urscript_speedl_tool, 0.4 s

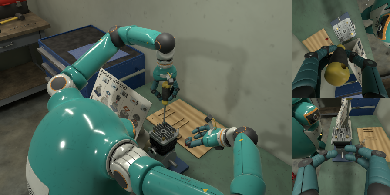R 172 729 728, -59 56 58, 71 1 70, 16, tips 0 -17 129, 12 16 130, -12 16 131. L 77 643 867, 4 100 0, -98 4 -18, 17, tips 0 17 145, 12 -18 146, -12 -16 146. Base. Camera 1017, 0 60 80, 100 0 0

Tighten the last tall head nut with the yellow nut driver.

speedl(in_tool([0.000, 0.000, 0.000, 0.00, 0.00, 0.00]), a=5) # right
rq_move(223) # right
set_thumb([0.000, 0.000, 0.000]) # right
set_index([0.000, 0.000, 0.000]) # right
set_middle([0.000, 0.000, 0.000]) # right
speedl(in_tool([-0.006, 0.000, 0.000, -0.02, 0.05, 1.04]), a=5) # left
rq_move(251) # left
set_thumb([0.000, 0.005, 0.001]) # left
set_index([0.000, -0.002, 0.000]) # left
set_middle([0.000, 0.000, 0.000]) # left
set_base([0.000, 0.000, 0.000])
